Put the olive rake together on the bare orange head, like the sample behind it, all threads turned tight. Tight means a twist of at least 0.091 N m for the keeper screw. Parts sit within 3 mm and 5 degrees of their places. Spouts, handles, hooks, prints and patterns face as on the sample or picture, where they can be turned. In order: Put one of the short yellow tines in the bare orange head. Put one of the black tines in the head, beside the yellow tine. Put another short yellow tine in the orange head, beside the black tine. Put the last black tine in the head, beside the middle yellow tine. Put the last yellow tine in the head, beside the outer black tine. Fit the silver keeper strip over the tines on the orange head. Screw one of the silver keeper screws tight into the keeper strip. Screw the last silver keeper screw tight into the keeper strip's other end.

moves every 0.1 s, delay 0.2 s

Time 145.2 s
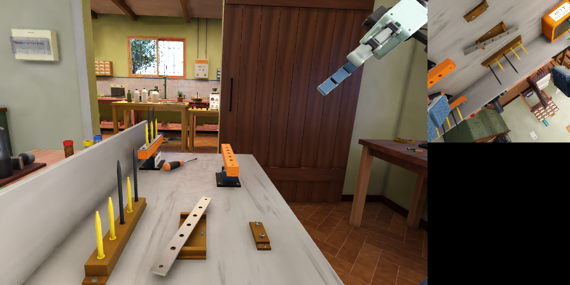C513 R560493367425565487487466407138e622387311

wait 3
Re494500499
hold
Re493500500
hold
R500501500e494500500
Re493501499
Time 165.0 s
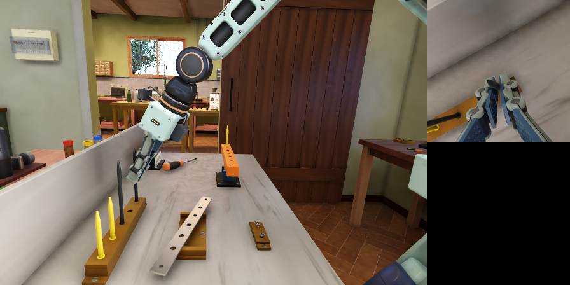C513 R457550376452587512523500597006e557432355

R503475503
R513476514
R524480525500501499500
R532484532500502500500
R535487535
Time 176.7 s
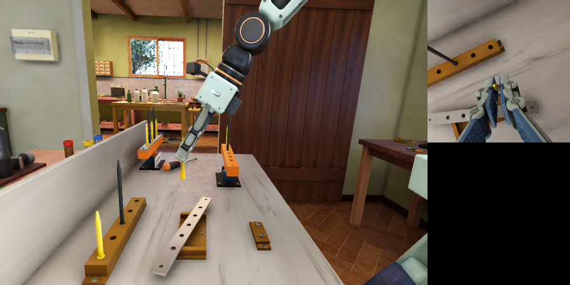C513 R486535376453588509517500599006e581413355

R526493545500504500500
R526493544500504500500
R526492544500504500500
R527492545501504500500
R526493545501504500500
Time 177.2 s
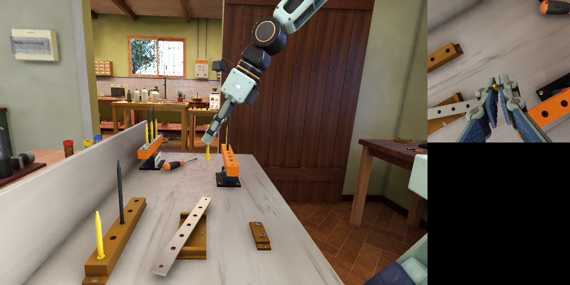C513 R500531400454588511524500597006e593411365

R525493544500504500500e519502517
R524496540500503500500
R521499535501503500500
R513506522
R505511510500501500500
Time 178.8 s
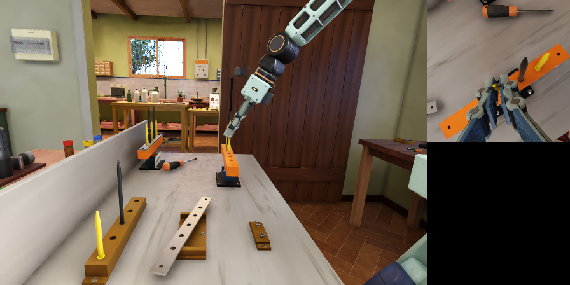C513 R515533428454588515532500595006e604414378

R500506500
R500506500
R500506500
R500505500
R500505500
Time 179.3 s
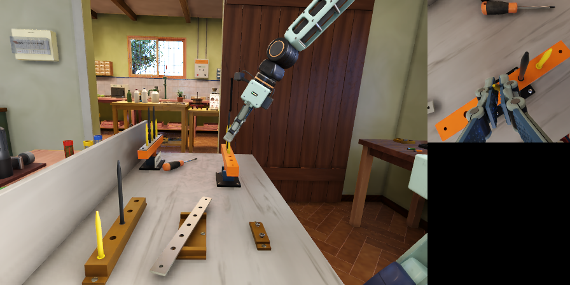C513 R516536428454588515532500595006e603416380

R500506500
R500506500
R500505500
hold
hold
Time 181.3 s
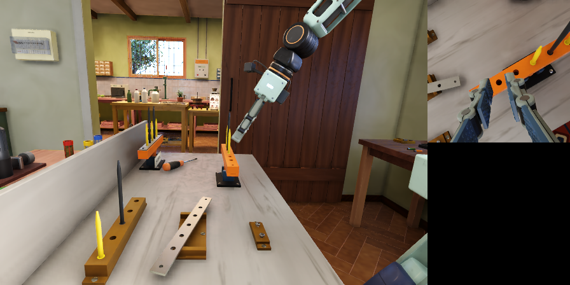C513 R519530407453588512525500597022e609409367

R461503462500497500500
R461503461500497501500
R461504462500496500500
R461504461500496500500
R461504461500497500500
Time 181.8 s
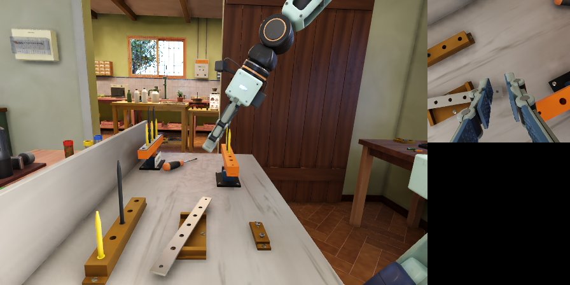C513 R499532386454588510520499598022e594410360

R462503461500497501500
R462503461500496501500
R462503463500496500500
R464503465500497500500
R468503468500497501500
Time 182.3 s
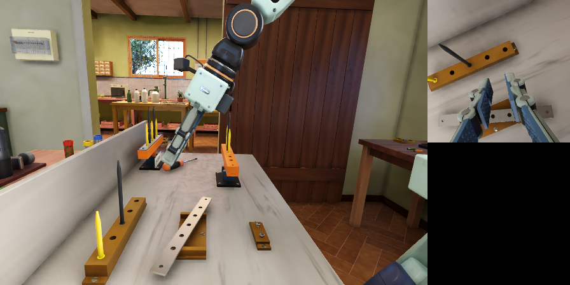C513 R478534365453588507513499599022e578414352

R477502477
R485501486
R493500493499499500500
R498500498
hold
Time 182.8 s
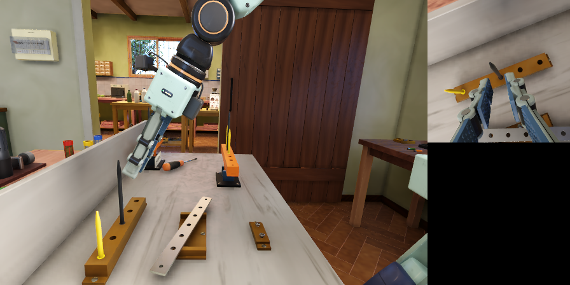C513 R465536352453588506510499600022e568420345

hold
R498504500
R495509501
R491516501
R489521501
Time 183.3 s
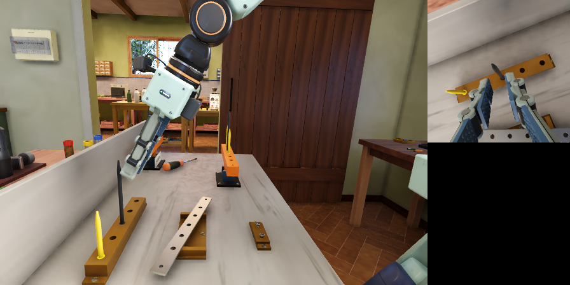C513 R464537352453588505509499600022e567420345

R488523501
R489521501
R491516501
R494511501
R496506501
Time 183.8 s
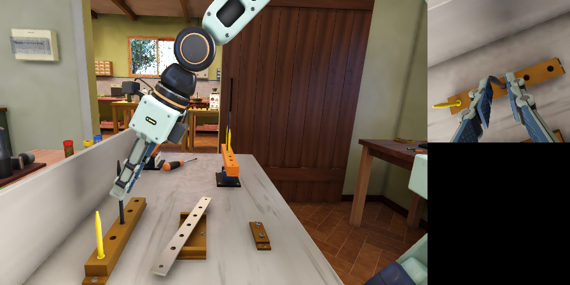C513 R458548352453588505509499600022e559427346

hold
hold
R501500500500500500478
hold
hold
hold
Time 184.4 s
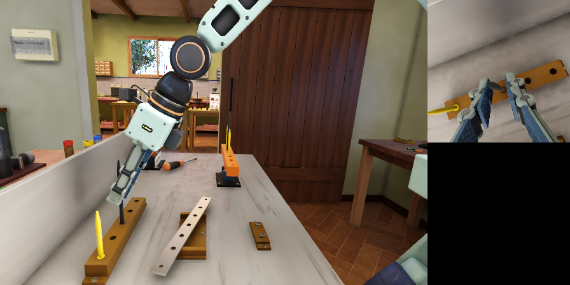C513 R457550353453588505509499600022e556430346

hold
hold
hold
hold
hold
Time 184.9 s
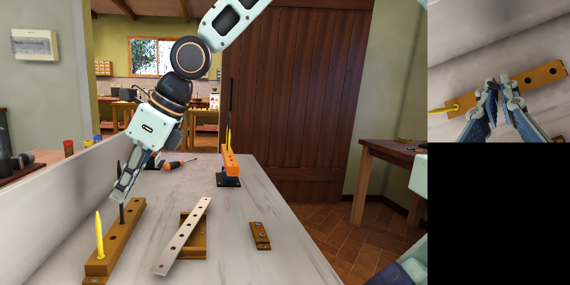C513 R457550353453588505509499600006e556430346

hold
R500493500
R500485500
R501477501500501500500
R503474504
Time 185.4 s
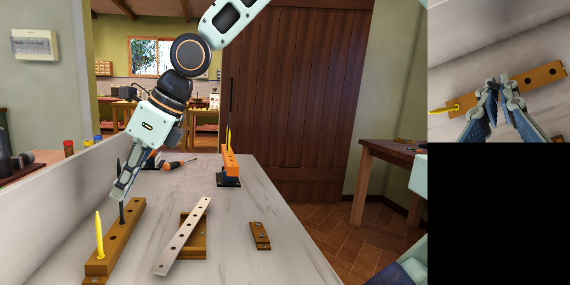C513 R457548353453588505509499600006e557429346

R514477515501502500500
R525481527500504500500
R532485535500504500500
R534488538500504500500
R536489539500504499500
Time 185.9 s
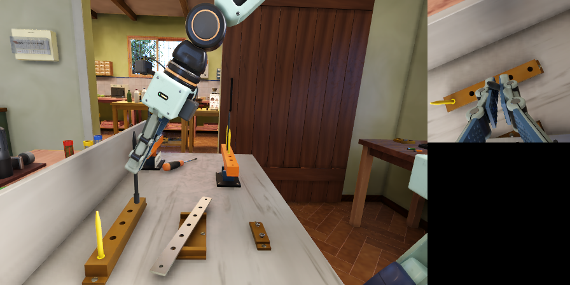C513 R465536361453588507514499599006e566422348

R536489539500504499500
R535489538500503499500
R535490537500503499500
R535490538500504500500
R535489539500504500500
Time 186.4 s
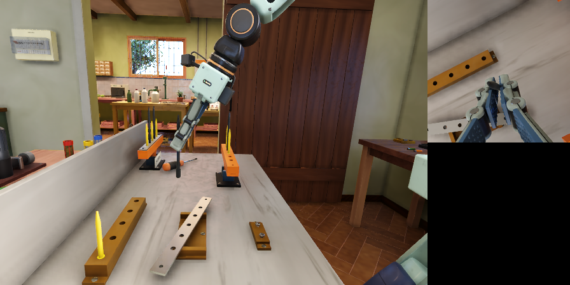C513 R483530382454588510520499598006e581414356

R535489539500504500500
R535490538500504499500
R535489538500504500500
R534490537500503500500
R533492536500503500500
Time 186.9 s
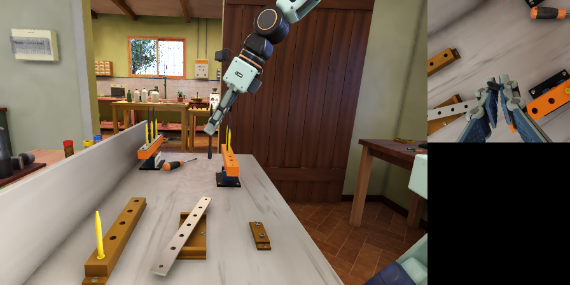C513 R502524403454588513527500596006e596409361

R528496530500503500500
R518504519
R508510509500501499500
R502509503
hold
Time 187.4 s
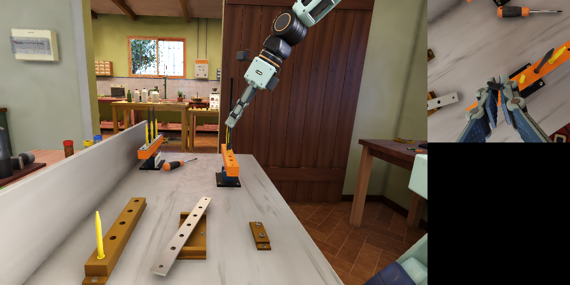C513 R516523418455588515532500595006e605408365

hold
hold
R500501500
R500503500
R500504500
R499505500
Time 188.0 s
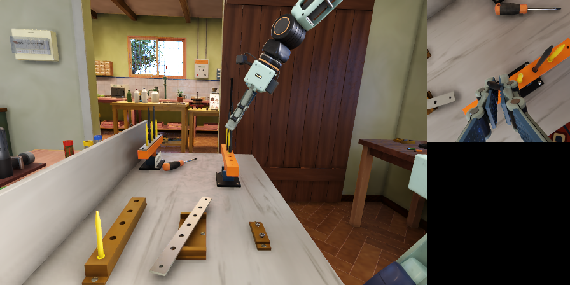C513 R516524418455588515532500595006e604409366

R499505500
R500505500
R501505500
R500505500
R500505500
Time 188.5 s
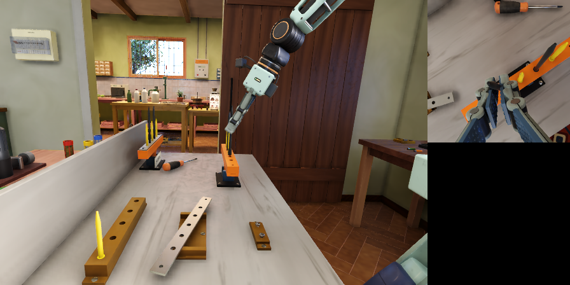C513 R516527418455588515532500595006e603410367

R500505500
R500505500
R500505500
R500505500
R500505500
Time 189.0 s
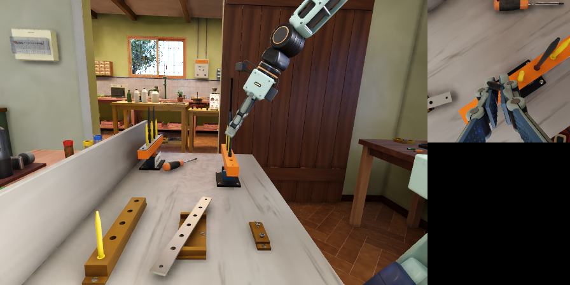C513 R516530418455588515532500595006e602410369

R500505500
R500505500
R500504500
R500502500
R500501500
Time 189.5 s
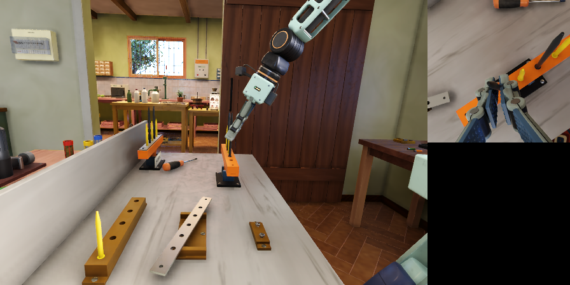C513 R516532418455588515532500595006e601411370

hold
hold
R500501500500500500513
hold
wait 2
R503497499
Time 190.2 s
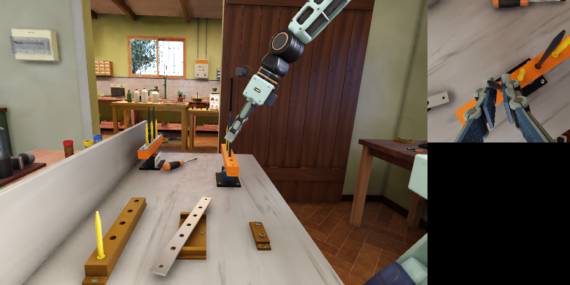C513 R516533418455588515532500595016e601411371

R507492499
R514485495500498500500
R521478488500496500500
R518479476500496500503
R507489459500495500503
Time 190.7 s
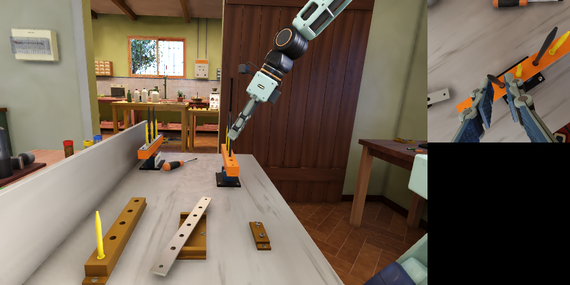C513 R519530417455588515531500595019e605410368

R492501451499495499500
R479507454499495499500
R470509457499495500500
R467510459500495500500
R465509458500495500500
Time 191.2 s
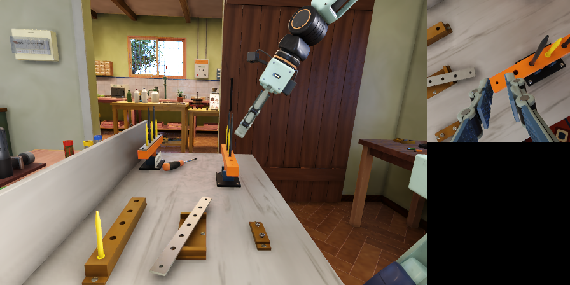C513 R520525397454588511523500597022e609405355

R465509459500495500500
R466510460499495500500
R465510459499495500500
R466510459500495500500
R465510458500495501500
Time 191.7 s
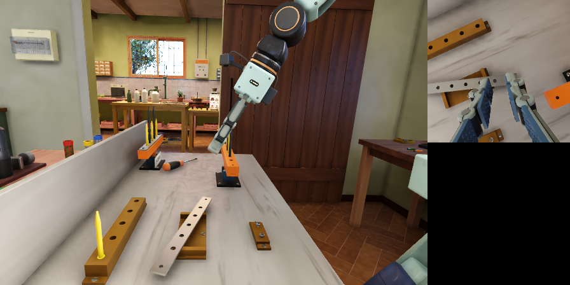C513 R502531375454589506514500599022e596407354

R466509459500495501500
R466509459500495500500
R466510459500495500500
R466510459500495501500
R468509461500496501500
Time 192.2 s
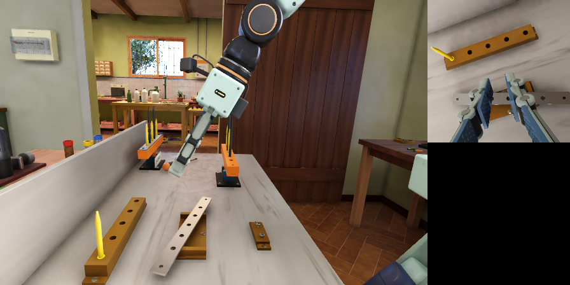C513 R484536353454589503504499600022e580413347

R470508463500496501500
R476507470500496501500
R483505480
R491502490500499501500
R496501495
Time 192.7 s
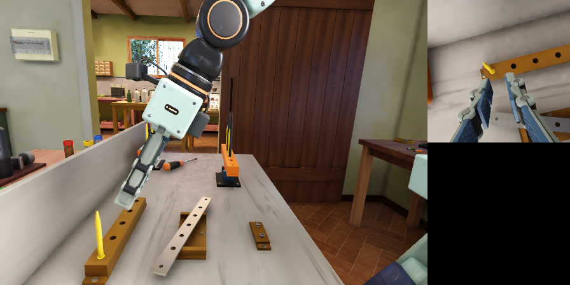C513 R468541332454589499496499600022e566420338

hold
hold
hold
R498504500
R495509500
R492516500
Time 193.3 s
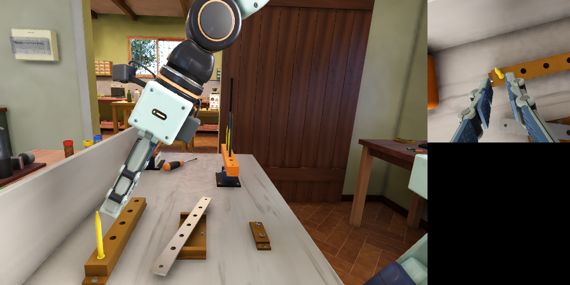C513 R465542329453588499496499600022e564422336

R489520500
R488522500
R489521500
R491516500
R494512500
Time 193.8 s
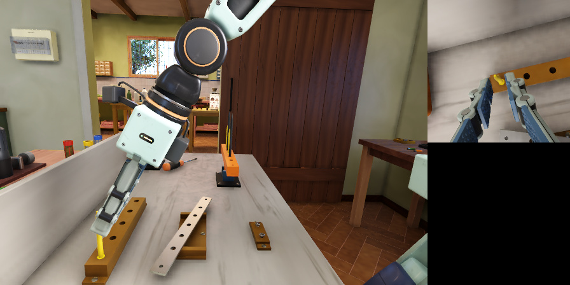C513 R461551329453588499495499600022e557428336

R497506500
hold
hold
R500500500500499500478
hold
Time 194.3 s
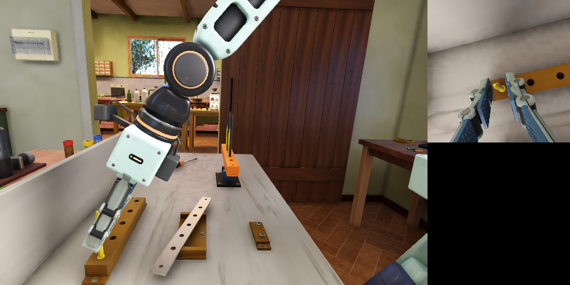C513 R458556329453588499495499600022e553432335

hold
R500500500
hold
hold
hold
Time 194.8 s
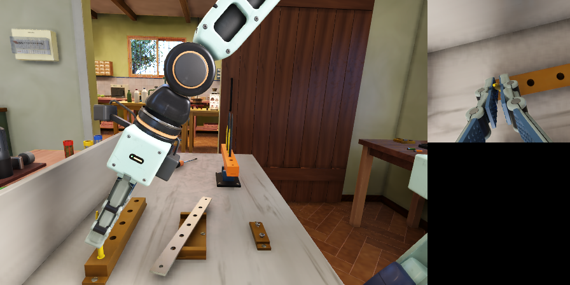C513 R458556329453588499494499600006e553432336

hold
R500493500
R500486500
R501478501500501500500
R503475504500502499500
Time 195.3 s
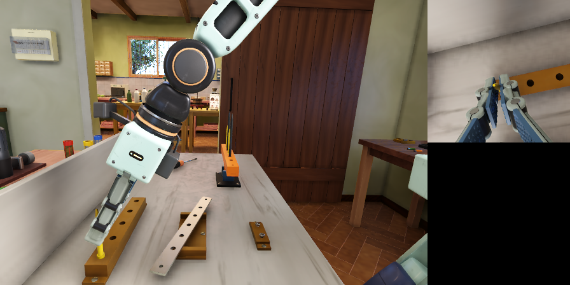C513 R458554329453588499495499600006e554431336

R513476516500504499500
R522481529500505500500
R528486538500505500500
R530489541500505499500
R530491541500506499500
